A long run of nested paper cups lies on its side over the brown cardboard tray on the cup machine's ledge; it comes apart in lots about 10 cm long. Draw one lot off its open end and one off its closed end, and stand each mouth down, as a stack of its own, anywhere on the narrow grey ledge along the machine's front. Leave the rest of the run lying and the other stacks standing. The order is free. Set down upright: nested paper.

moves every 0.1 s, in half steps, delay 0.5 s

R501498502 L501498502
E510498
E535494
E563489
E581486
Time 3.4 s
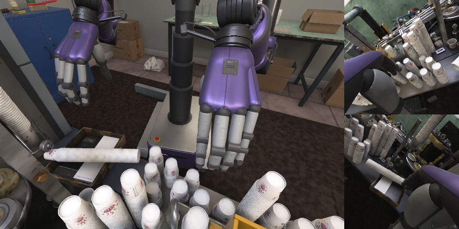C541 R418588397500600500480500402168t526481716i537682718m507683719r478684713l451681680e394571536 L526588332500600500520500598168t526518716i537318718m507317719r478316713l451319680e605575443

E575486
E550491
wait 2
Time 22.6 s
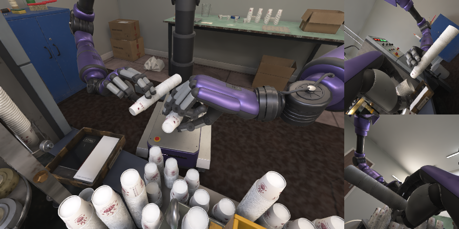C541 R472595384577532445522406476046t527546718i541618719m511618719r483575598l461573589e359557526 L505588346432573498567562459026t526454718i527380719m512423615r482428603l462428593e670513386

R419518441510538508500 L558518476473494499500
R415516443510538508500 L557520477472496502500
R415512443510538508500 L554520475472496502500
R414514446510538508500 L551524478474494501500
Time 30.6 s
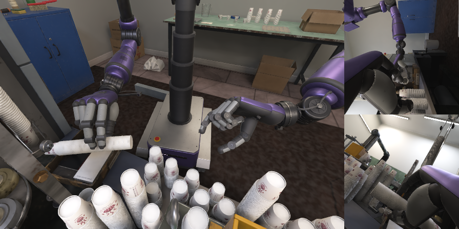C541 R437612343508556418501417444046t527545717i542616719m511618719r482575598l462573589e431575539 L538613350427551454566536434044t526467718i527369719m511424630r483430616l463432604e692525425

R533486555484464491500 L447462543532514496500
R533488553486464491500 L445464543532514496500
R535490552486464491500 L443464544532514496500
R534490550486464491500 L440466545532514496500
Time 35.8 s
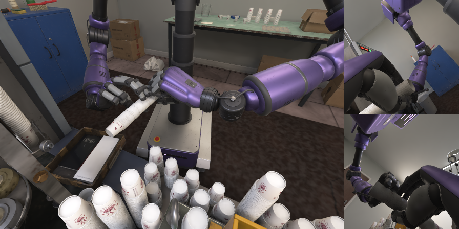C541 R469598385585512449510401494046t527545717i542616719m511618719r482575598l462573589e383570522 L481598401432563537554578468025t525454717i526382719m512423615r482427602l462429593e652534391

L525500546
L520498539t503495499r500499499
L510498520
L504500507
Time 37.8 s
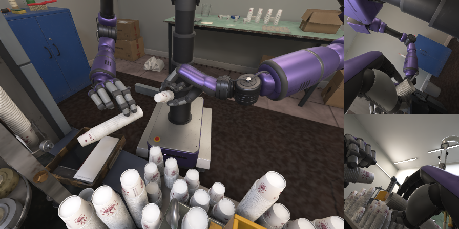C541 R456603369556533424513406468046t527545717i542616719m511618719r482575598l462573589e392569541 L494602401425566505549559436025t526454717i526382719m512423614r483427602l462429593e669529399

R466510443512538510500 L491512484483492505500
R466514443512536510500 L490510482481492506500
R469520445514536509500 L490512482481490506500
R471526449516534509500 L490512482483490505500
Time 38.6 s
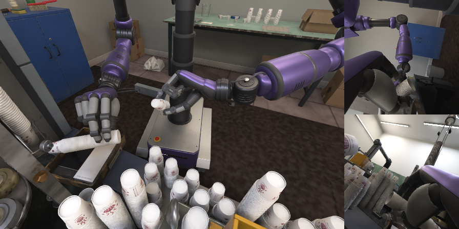C541 R438610344512556418502417444046t527545717i542616719m511618719r482575598l462573589e421573542 L490607391421558480551544426025t526454717i526382719m512423614r483427602l462429593e670534406

R498506492537500501500 L488516480482488503500
R501508494536498499500 L488514480483488505500
R501508494535496499500e386500410 L487516484483490505500
R501506494531496500500e400496406 L486514482483488505500
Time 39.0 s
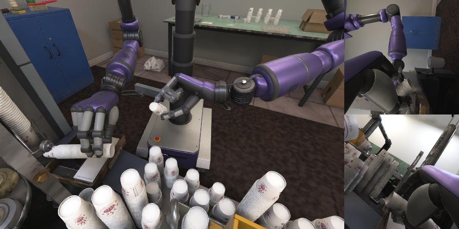C541 R434618338497570429496429430046t527545717i542616719m511618719r482575598l462573589e434575535 L487609386420551468554537425025t526454717i526382719m512423614r483427602l462429593e670539412

R499504494524496499500 L486516478482488503500
R500504498518496498500t500506499i500497499m499498499 L486516480484488503500
R500500500510498498500t500502500i500499500m500499500l500500501 L486516480484488503500
Rt500499500i500501500m500501500l500500501 L484516481482486503500
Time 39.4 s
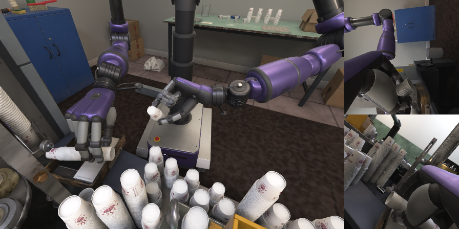C541 R434622337497587450494450413046t526545717i542616719m511618719r482575598l462573589e416577526 L484612380421544456558530425025t526454717i526382719m512423614r483427602l462429593e668545419

Rt500498500i500502500m500502500l501500500 L484516479482486503500
Rt500497500i500503500m500504500l501500500 L482516481484486503500
Rt500496500i500504500m500505500 L484516479484486503500
R503496504t501492500i500510500m500507500r501496505l501496504 L484518479484486503500
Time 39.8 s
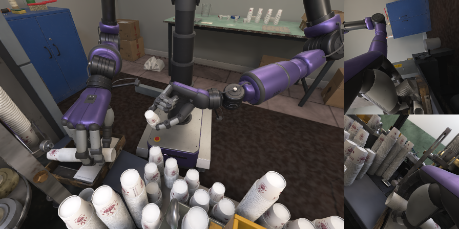C541 R434624337498594466495466406046t526545717i542616719m511619719r482575598l462573589e403576513 L481615375424536446563523426025t526454717i526382719m512423614r483427602l462429593e663553428

R502480510m500506500r500496511l501498505 L484518479482486503500
R501462514t500496500i499506500r501498508l501497510 L482518479482486503500
R500442520r500499505l500499505 L482518479484486501500
R501436526r500500504l501496506 L481518477486486501500
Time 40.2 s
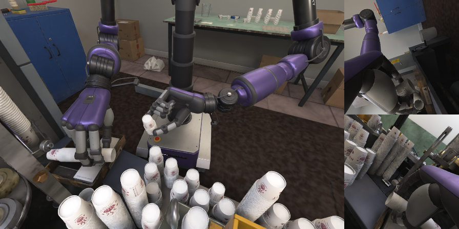C541 R434623337498594466495466406052t526542717i542619720m511622719r482575598l461573589e402576512 L478618369428526436569516429025t526454717i526382719m512423614r483427602l462429593e657561439

R501438536l502498505 L483518477486486501500
R498446549r499500504 L484516479486486501500
R493456567r500500504 L482516479486486501500
R489460578r500500504l500501502 L482516479486486501500
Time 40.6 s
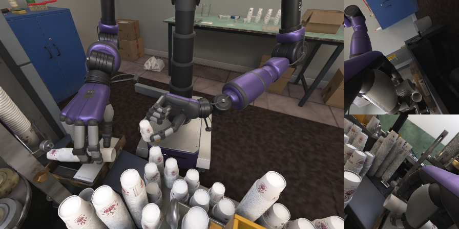C541 R434618339498594466495466406067t526535717i542628720m511628719r483571607l462570597e401576513 L475622363433515428574509433025t526454717i526382719m512423614r483427602l462429593e646569452

R488466582 L485514485490488500500
R488470576r500500502 L490510490494490499500
R494480560 L492506489494492499500
R494488542e479492506 L492506491494494499500
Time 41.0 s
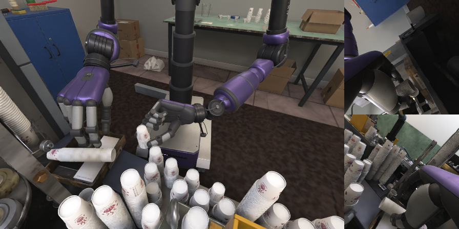C541 R434606348498594465495465406067t526535717i541628720m511628719r483571612l463567602e399575519 L472625357439505421579504439025t526454717i526382719m512423614r483427602l462429593e633574463

R496496521 L493502495
hold
hold
hold
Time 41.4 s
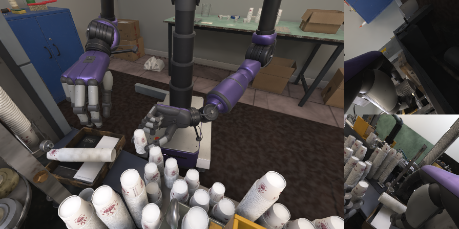C541 R431598364499593465495465407067t526535717i541628720m511628719r483571615l463568604e395571534 L469628353445498417583500445025t526454717i526382719m512423614r483427602l462429593e620577471

L489504486
L479510467
R500498502 L473512454
L473514458
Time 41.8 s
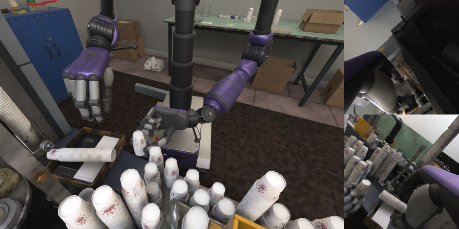C541 R431598367498594465495465406067t526535717i541628720m511628719r483571616l463568604e393570538 L468629352446496416584499446025t526454717i526382719m512423614r483427602l462429593e615578472

L480510473
L489512486
L497512495
L500514500t500496499i501504499
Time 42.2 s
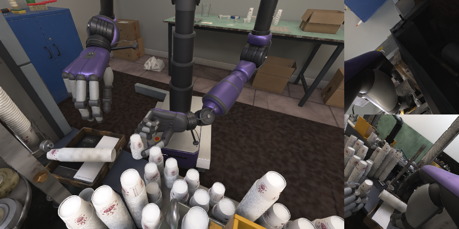C541 R431598367498594466495466406067t526535717i541628720m511628719r483571616l463568604e393570538 L466630347447496416585499447025t526454717i526382719m512423614r483427602l462429593e612578469

Lt500499500i500501500
Lt500501500i500499500
Lt500502500i500498500
Lt500503500i500497500
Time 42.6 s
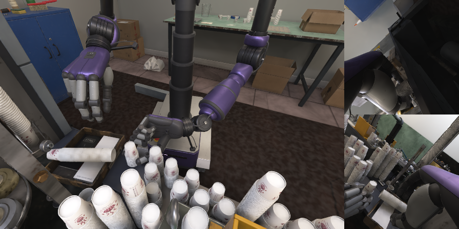C541 R431597368498594466495466406067t526535717i541628720m511628719r483571616l463568604e393570538 L462633341446496416584499446025t526454717i526382719m512423614r483427602l462429593e605578463

Lt500504500i500496500
L500498502t501505500i500495500m500500504r500501503l500501503
Lm499501510r500500506
Lm499500511r500501507l502504506
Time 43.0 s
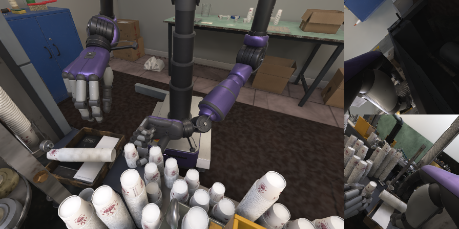C541 R431597367498594466495466406067t526535717i541628720m511628719r483571616l463568604e393570538 L462635341446496416584499446027t526455717i526381719m512423614r483427602l462429593e605578462

Lt500501500m500500504r500500506l502503506
L503498504m500500504
L510494518m500500504r500500504l501500503
L521488535r500500503l500499503
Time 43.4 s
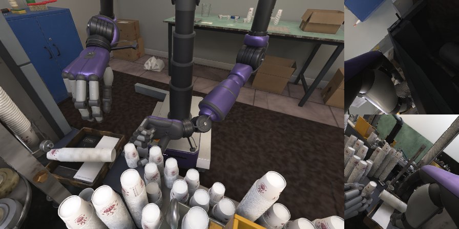C541 R431598368498594466495466406067t526535717i541628720m511628719r483571616l463568604e393570538 L462635341446497416584499446034t526460717i526376719m512423617r483427604l462430594e605578462

L530482547m500500504r500501503
L532480551r500501502l500499502
L534472557r500501502
L536464560r500501501
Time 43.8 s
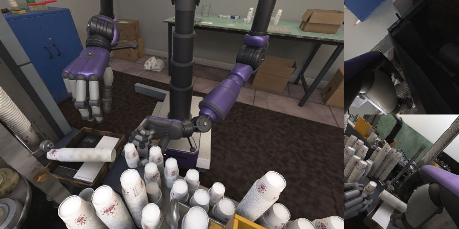C541 R431598368498594466495466406067t526535717i541628720m511628719r483571616l463568604e393570538 L462635342446497416584499446036t526461717i526374719m511424625r483428611l463433601e605578462

L539458562r500501501
L538458558
L528466548496500503500
L519476533
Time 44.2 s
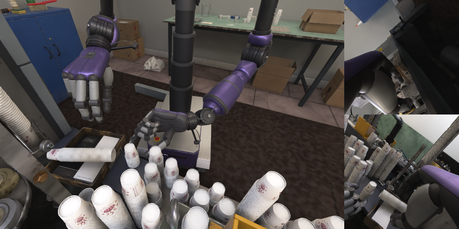C541 R431598367498594466495466406067t526535717i541628720m511628719r483571616l463568604e393570538 L468632351446498416584498446036t526461717i526374719m511424630r483429614l463432604e614578470

L509488516
L503494504
hold
hold
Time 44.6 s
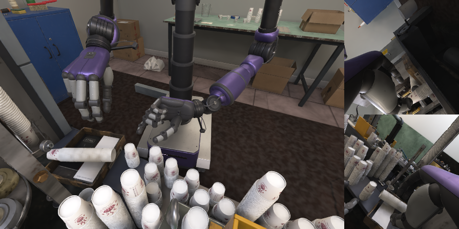C541 R431598367498594466495466406067t526535717i541628720m511628719r483571616l463568604e393570538 L476623364446498416584498446036t526461717i526374719m511424630r483430616l463432604e627576480

hold
hold
hold
hold
